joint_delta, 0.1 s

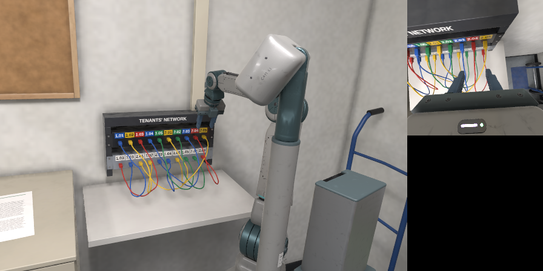R joints 74 20 71 84 -25 65 14, 574 -189 309, 42 -12 -90, -29 -96 -1, 49. Torso joints 373. Base. Camera -416 627 660, 74 -61 -30, -62 -78 5

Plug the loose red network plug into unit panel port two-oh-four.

R602449565526561509463507 B500500500
